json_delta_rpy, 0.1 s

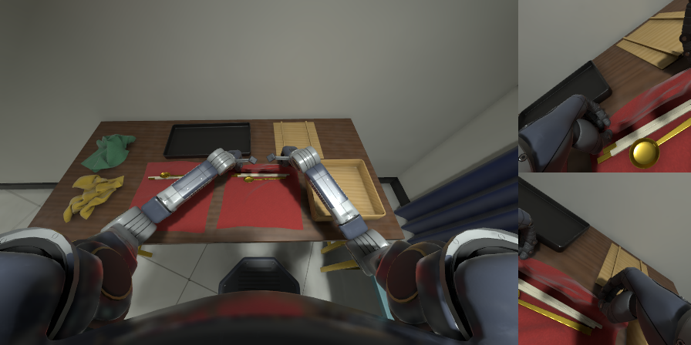R 547 -108 48, 5 10 -99, 100 0 5, 0, tips 15 44 122, 21 57 125, 4 54 124, -12 52 121, -27 54 109. L 550 91 14, 0 -10 -100, -100 0 0, 7, tips 16 -39 122, 21 -60 124, 4 -62 124, -12 -59 122, -28 -61 109. Base. Head 0 57. Camera 103 0 674, 54 0 -84, 0 -100 0

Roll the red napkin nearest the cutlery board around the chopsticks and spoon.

{"left": {"position": {"x": -0.8, "y": 0.0, "z": 0.1}, "thumb": {"thumb_x": -0.9, "thumb_y": 1.7, "thumb_z": 0.0}}}
